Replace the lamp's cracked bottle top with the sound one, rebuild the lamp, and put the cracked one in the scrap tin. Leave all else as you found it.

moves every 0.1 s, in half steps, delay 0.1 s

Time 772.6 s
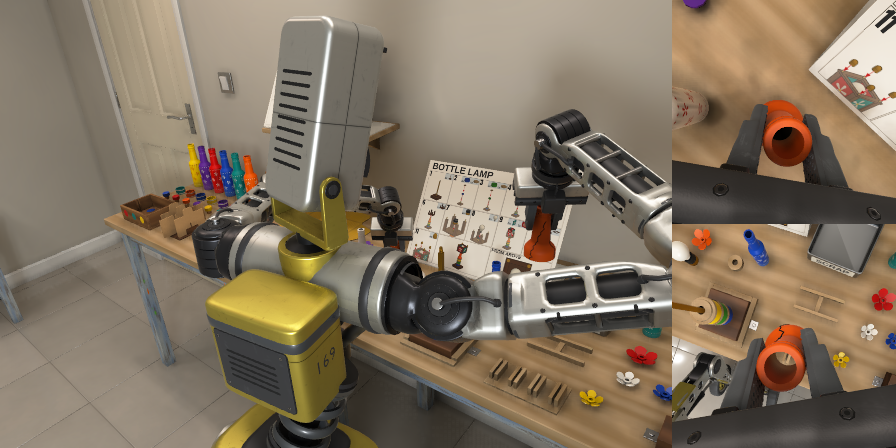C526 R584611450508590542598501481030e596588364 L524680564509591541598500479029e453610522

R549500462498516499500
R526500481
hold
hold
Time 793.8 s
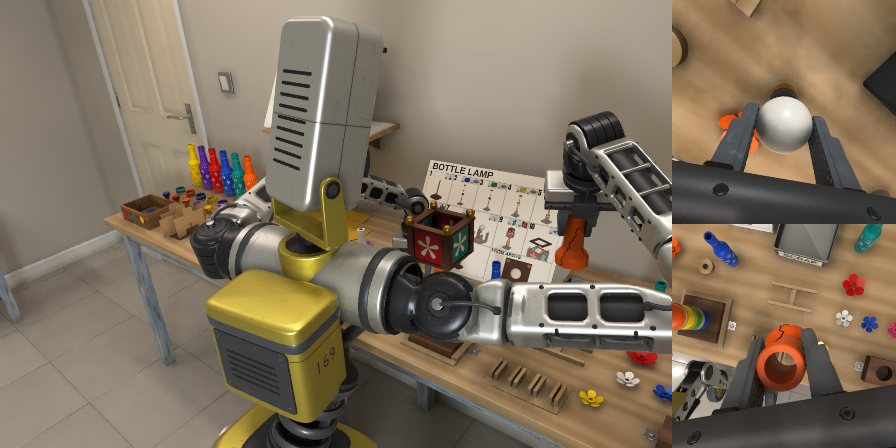C526 R593611443512591540596500471030e595595358 L533681525500600500404500527043e469595515

L500416500500488500500
L500400500500478500500
L500392500500474500500
L500390500500474500500
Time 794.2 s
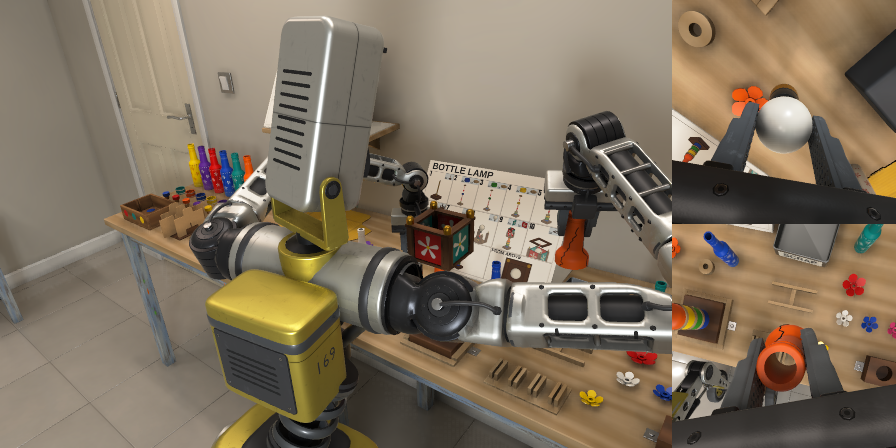C526 R593611443512591540596500472030e595595358 L534658526500600500401500513043e465583514

L500390500500476500500
L500392500499476502500
L500392500499474502500
L501392498500474500500
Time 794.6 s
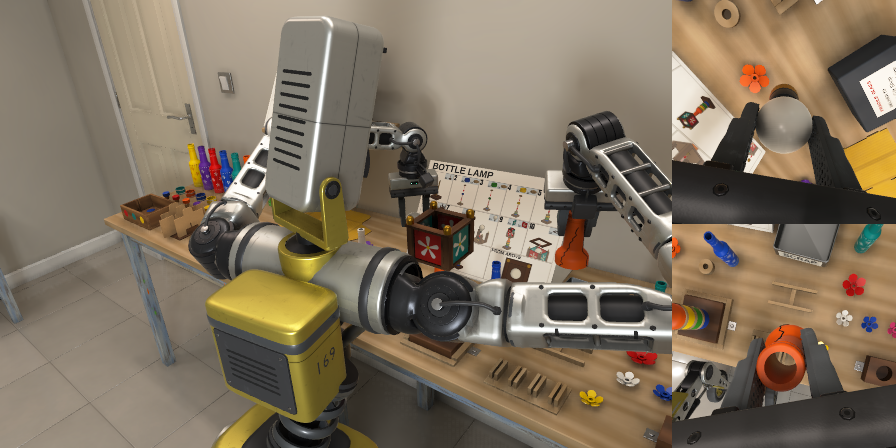C526 R592611443512591540596500471030e595595358 L533637526500600500400500496043e464575511

L500392500500474500500
L500392500500476500500
L501396498500476500500e517462466
L503400492500474500500
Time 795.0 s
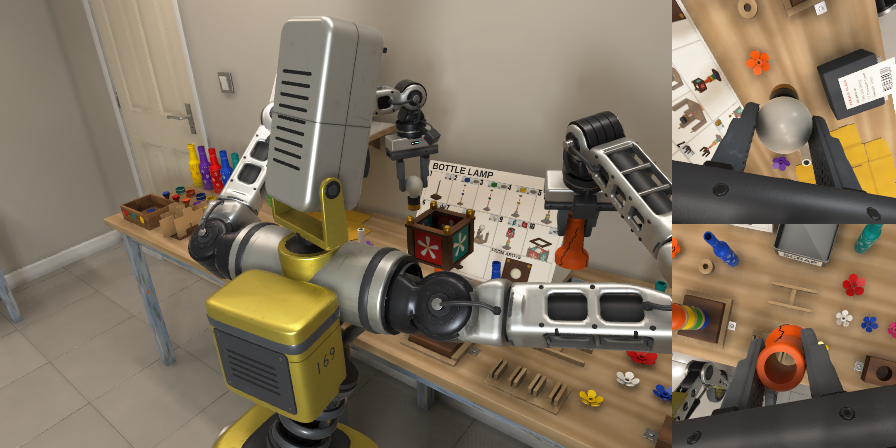C526 R593611443512591540596500471030e595595358 L534614525500600500403500477043e464566505

L505414477502472501500
L508434460500470500500
L512456439500466500500
L515474420500464500500
